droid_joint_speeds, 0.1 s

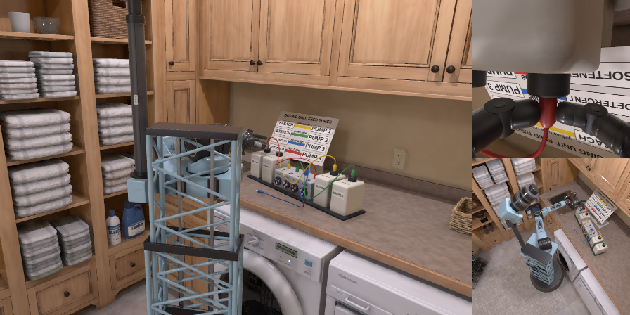R joints -45 105 -94 80 -132 -38 153, 938 -153 1159, 37 -87 -31, 92 39 1, 12, tips 0 -22 158, 30 94 176, 0 14 161, -30 95 176. Torso joints 730. Base. Camera -1172 -322 1669, 95 16 -27, 18 -98 2

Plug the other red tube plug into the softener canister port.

[0.01, 0.04, -0.08, 0.00, 0.11, -0.05, -0.07, 0.91, 0.000, -0.014, 0.000, 0.000, 0.000, 0.000, 0.000, 0.020, 0.002, 0.000, 0.000, 0.000, -0.006, 0.000, 0.000, 0.00]
